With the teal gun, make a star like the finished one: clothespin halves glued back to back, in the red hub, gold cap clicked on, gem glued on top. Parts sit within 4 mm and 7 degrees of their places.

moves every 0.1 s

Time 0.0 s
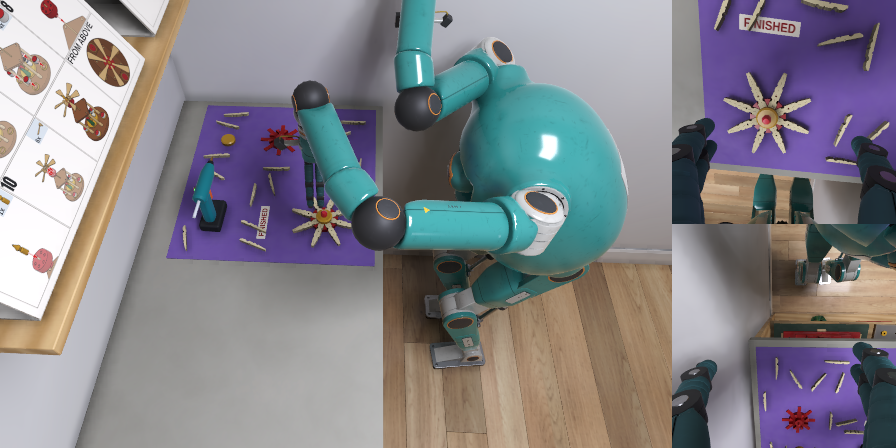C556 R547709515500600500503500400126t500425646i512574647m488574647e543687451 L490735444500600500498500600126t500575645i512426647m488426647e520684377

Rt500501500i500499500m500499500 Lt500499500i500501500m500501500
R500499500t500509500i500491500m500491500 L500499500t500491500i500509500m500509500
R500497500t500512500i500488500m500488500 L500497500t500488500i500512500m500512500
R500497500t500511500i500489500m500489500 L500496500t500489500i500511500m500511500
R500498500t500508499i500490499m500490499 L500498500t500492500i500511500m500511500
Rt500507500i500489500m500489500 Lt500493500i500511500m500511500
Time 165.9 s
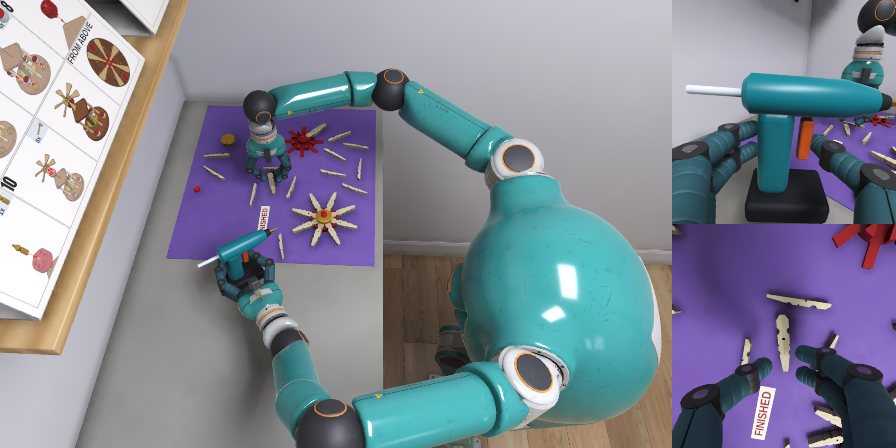C556 R460756462500600501597500523022t500480645i512519647m488519647e532700480 L450740389448509585585501553046t500532646i512469647m488469647e500683290

R500508501
R501514501500499499500
R501515500
R500513500
R500510500e500500500
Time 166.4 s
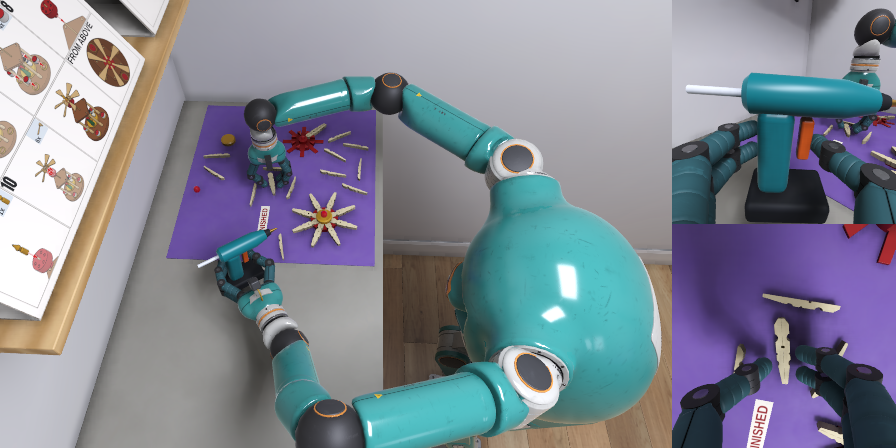C556 R460763462501600500597499524022t500480645i512519647m488519647e532703481 L450740389448509585585501553046t500532646i512469647m488469647e500683290

R500508500t500505500i500495500m500494500
R500505500
R500505500t500505500i500495500m500494500
Rt500505500i500494500m500494500
Rt500505500i500495500m500494499
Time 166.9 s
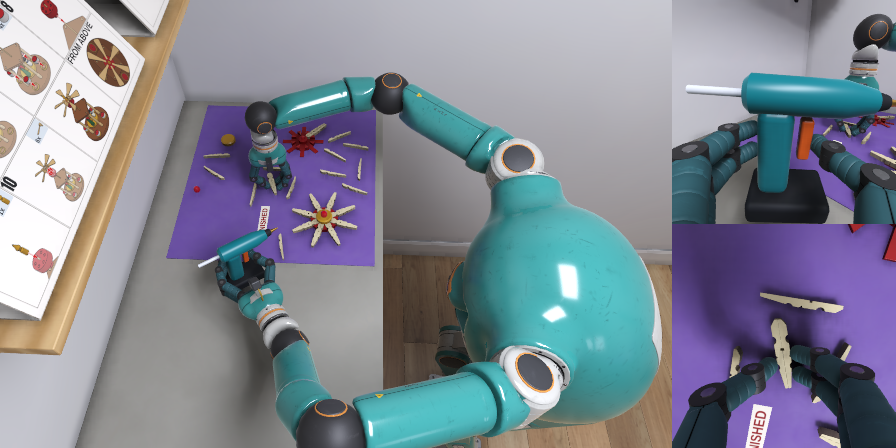C556 R460764462501600500597499524011t500486646i512513647m488515647e532703480 L450740389448509585585501553046t500532646i512469647m488469647e500683290

Rt500501500i500499500m500493499
Rt500499500m500493499
hold
Rt500504499i500496499m500496499
Rt500508497i500494498m500495498
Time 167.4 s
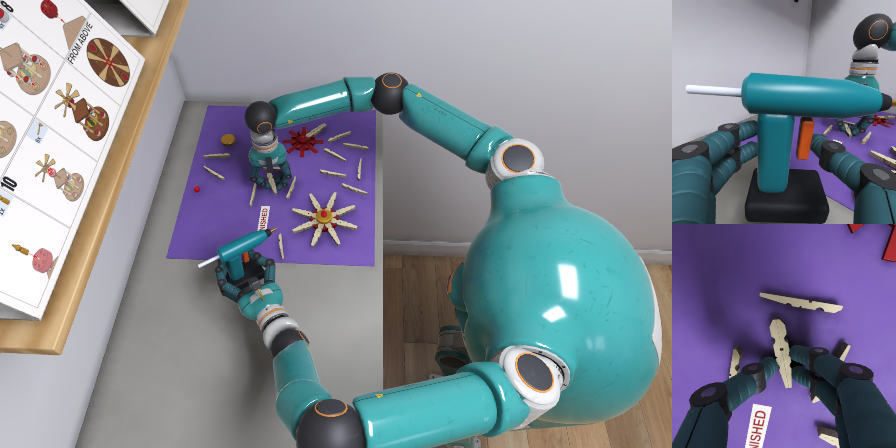C556 R460764462501600500597499524011t500485646i512513647m488514648e532703480 L450740389448509585585501553046t500532646i512469647m488469647e500683290

Rt500510496i500492497m500493497
Rm500492497
hold
Rt500507497
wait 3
R499491500
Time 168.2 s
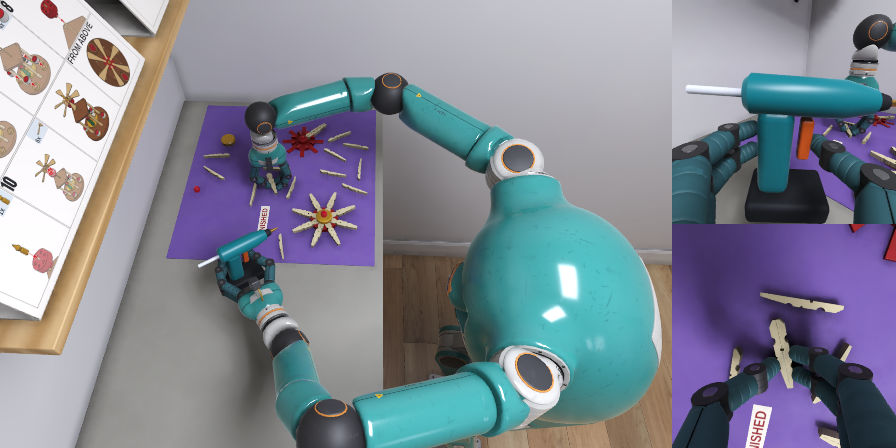C556 R460764462501600500597499524008t500487645i512513647m488514647e532703480 L450740389448509585585501553046t500532646i512469647m488469647e500683290

R500479503500503501500
R502474512499514501500
R505479523499527500500
R506489534500538500500
R506499541500545500500
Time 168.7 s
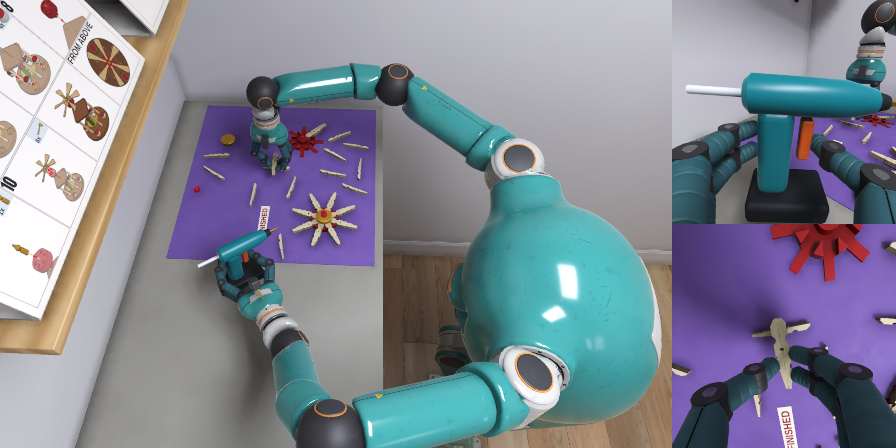C556 R461755471500600500599500488008t500487645i512512647m488513647e535699483 L450740389448509585585501553046t500532646i512469647m488469647e500683290

R506505541499545500500
R506506536499541500500
R504504526500530500500
R503503516501519500500
R501502507501509500500
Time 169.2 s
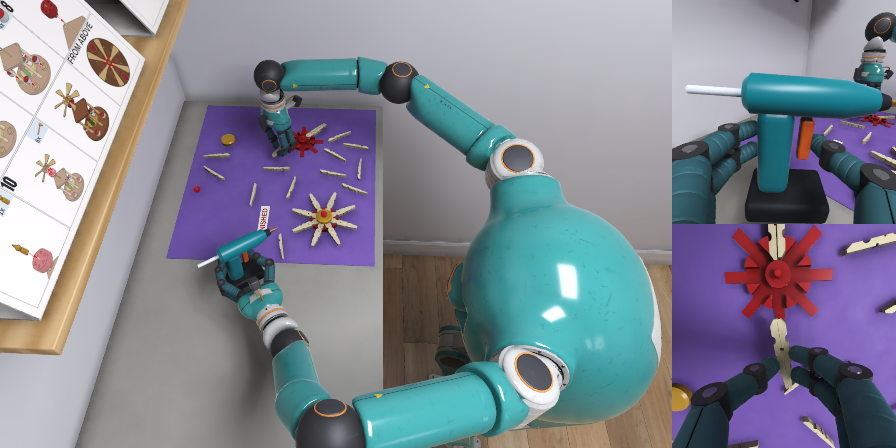C556 R463757488500600499571499430008t500487645i512512647m488513647e538700486 L450740389448509585585501553046t500532646i512469647m488469647e500683290

hold
R500500500
R500500500500500500500
hold
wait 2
R500507500500505500500
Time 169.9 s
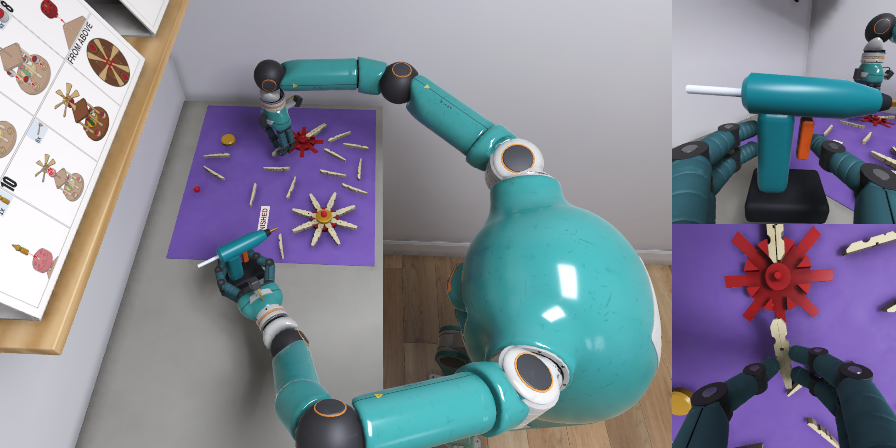C556 R463757488500600499570499429008t500487645i512512647m488513647e538700486 L450740389448509585585501553046t500532646i512469647m488469647e500683290

R500514500500510501500
R500515501
R501509502500503500500
R503505503
R505502505
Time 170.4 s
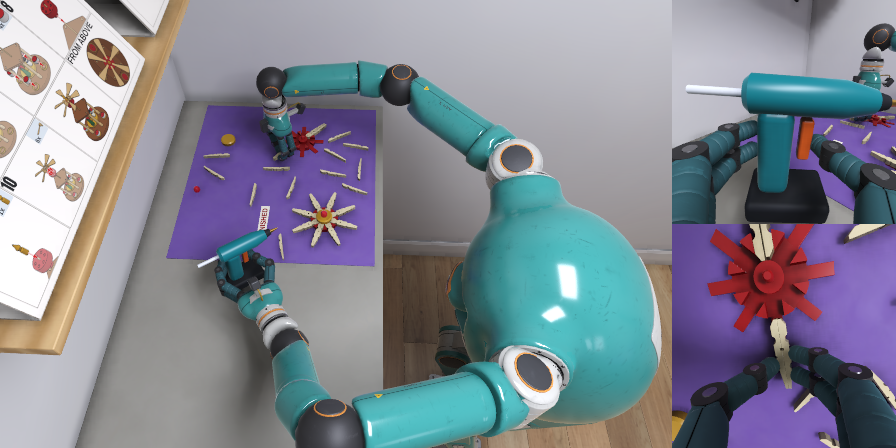C556 R464763489500600500563500422008t500487645i512512647m488513647e538703487 L450740389448509585585501553046t500532646i512469647m488469647e500683290

R507500506
R507499506
R507500506
R506501506
R503502504
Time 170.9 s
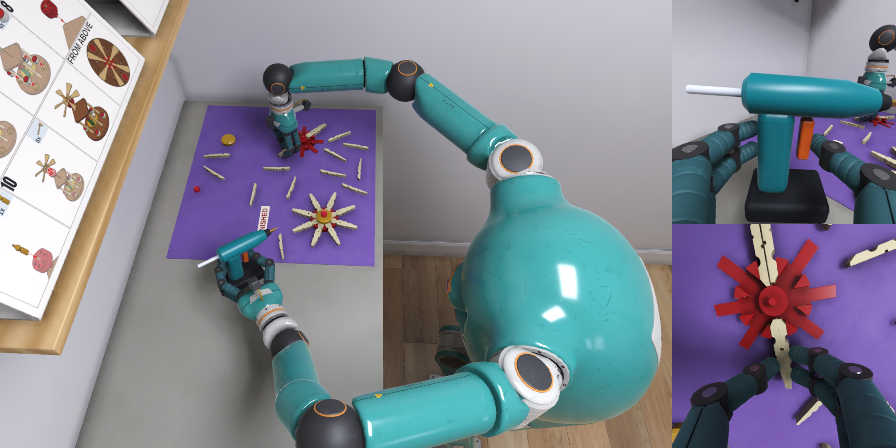C556 R467763493500600499563500422008t500487645i512512647m488513647e542702490 L450740389448509585585501553046t500532646i512469647m488469647e500683290

R501503501t500506498i500494498m500495498
R500503500t500502499i500498499m500498499
Rt500499500i500501500m500501500
Rt500498500i500502500m500502500
Rt500497500i500503500m500503500
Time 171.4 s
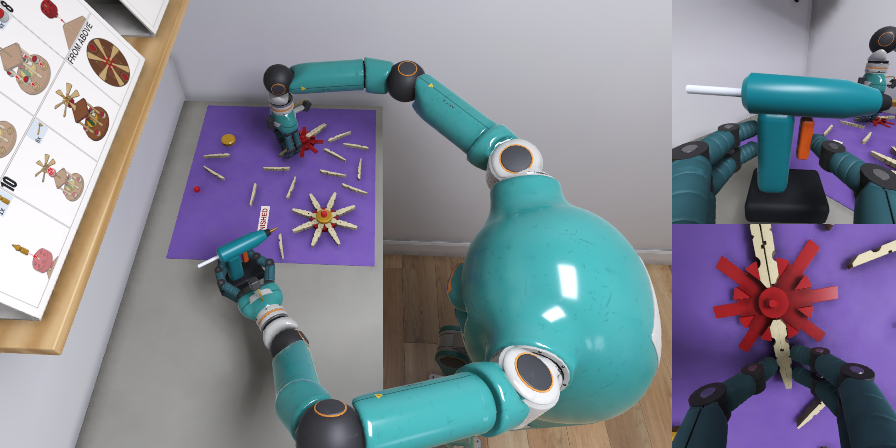C556 R467764493500600499563500422012t500485645i512514647m488515647e542703491 L450740389448509585585501553046t500532646i512469647m488469647e500683290

Rt500496500i500504500m500504500
Ri500504500
Rm500502500
Rt500499500
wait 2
R500489499
